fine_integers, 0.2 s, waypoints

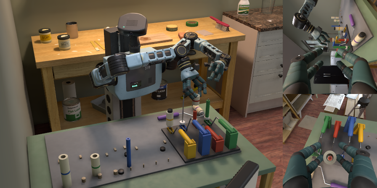R 527 65 196, 67 2 -74, 3 -100 0, 42, tips 18 -29 131, 19 29 131, -19 22 131, -19 -23 131. L 363 310 177, 49 -87 -1, -2 0 -100, 34, tips 18 26 131, 19 -25 130, -19 -25 131, -19 25 131. Base. Camera 1610 -910 950, -76 46 -46, 53 85 -1
52661,6457,19585,-29209,-479,-11244,4171,1846,-2887,13097,1857,2904,13107,-1857,2235,13102,-1857,-2266,13099,36333,30976,17691,-5281,19422,-19319,3449,1837,2582,13060,1857,-2488,13042,-1857,-2526,13073,-1857,2535,13059,0,0,0

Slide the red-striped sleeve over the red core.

52581,6510,17229,-29197,-501,-11200,4157,1845,-2866,13094,1857,2870,13102,-1857,470,12509,-1857,-477,12499,36323,30995,17692,-5280,19420,-19321,3519,1836,2587,13056,1857,-2497,13036,-1857,-2535,13067,-1857,2545,13053,-1,3,2
